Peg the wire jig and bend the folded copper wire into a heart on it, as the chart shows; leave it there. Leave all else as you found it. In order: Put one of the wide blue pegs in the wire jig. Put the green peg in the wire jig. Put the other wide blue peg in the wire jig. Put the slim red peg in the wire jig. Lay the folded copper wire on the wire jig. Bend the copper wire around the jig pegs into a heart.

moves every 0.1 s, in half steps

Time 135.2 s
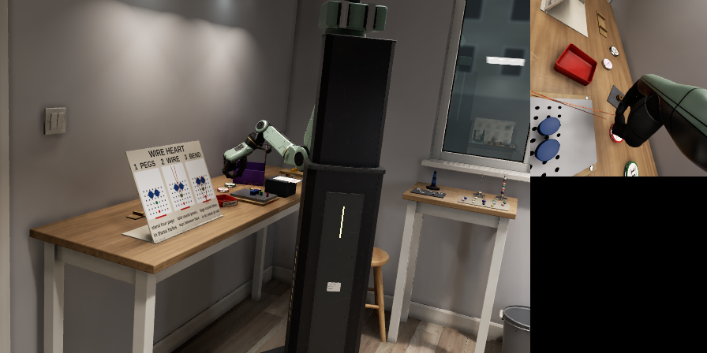C512 R472627831489597521410500456000t521549629i525562631m508554575r487552567e551586766

R473520490502480500500
R486510495500490500500
hold
hold
hold
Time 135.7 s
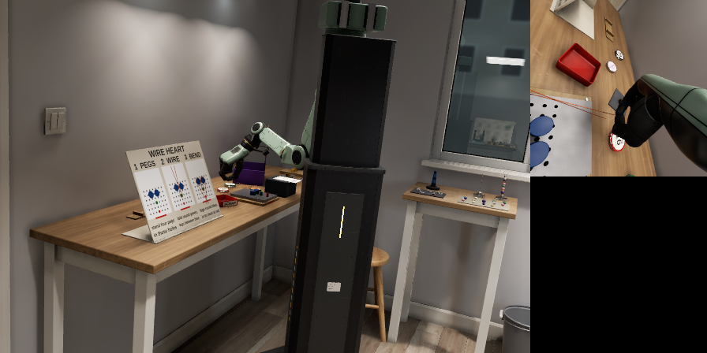C512 R470629830488597520414500449000t521549629i525562631m508554575r487552567e548584768

hold
hold
R503514508498498498500
R507526515496496496500
R510526523495496494500
R510520525495498492500
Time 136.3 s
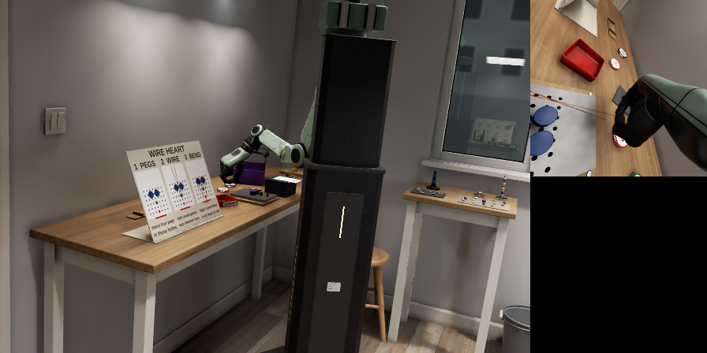C512 R471633832489598518415500448000t521549629i525562631m508554575r487552567e547583772

R510516523493500493500
R510514523493500491500
R510516519493500489500
R507516515493500489500
R505518512493500489500
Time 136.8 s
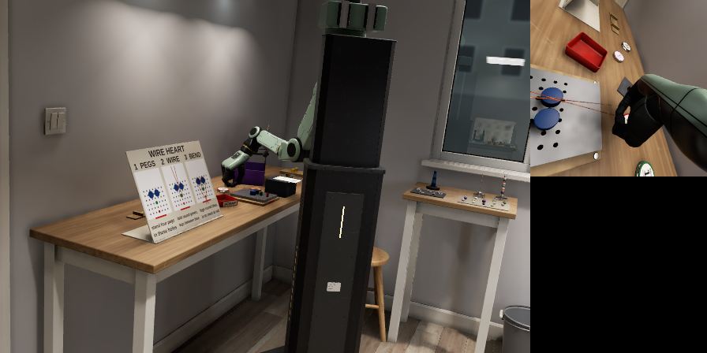C512 R474638838499599511415505447000t521549629i525562631m508554575r487552567e543579780

R503516508495500490500
R502508504497500494500
hold
hold
hold
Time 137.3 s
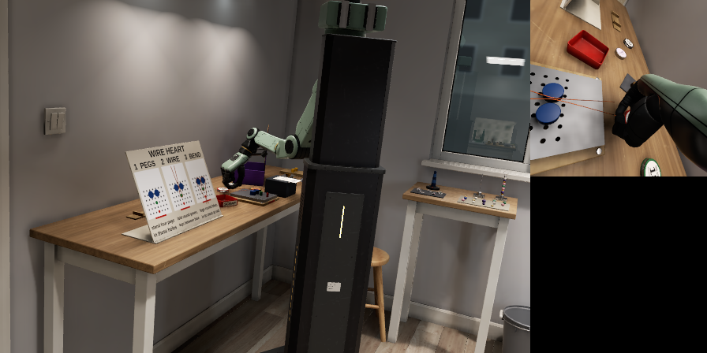C512 R475640839504600508416507447000t521549629i525562631m508554575r487552567e541577783

R500500498500498502500
R502500498502498504500
R502500500502498504500
hold
R500502500500500504500
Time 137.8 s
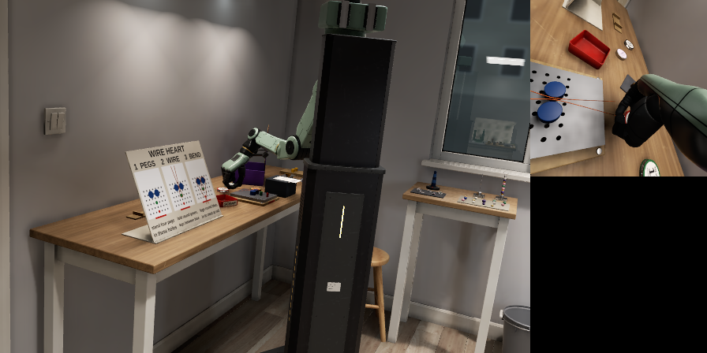C512 R475640839501600509416506446000t521549629i525562631m508554575r487552567e542578782

R500502500502500504500
R500502498502500504500
R500500498503500506500
R500498500503500508500
R500498500505500508500
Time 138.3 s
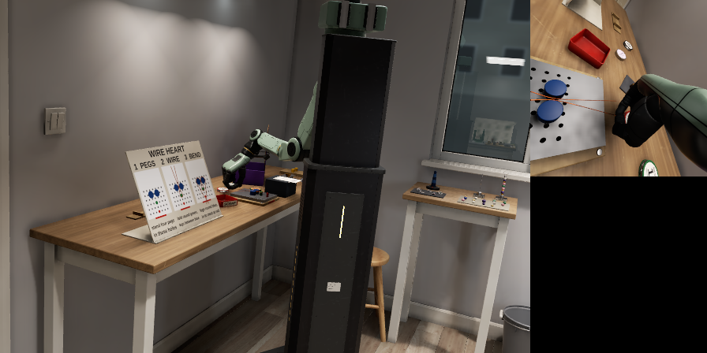C512 R474640839496599511416503446000t521549629i525562631m508554575r487552567e544579780

R500498500505500508500
R500500500505500508500
R502500500505500510500
R502500500503500510500
hold
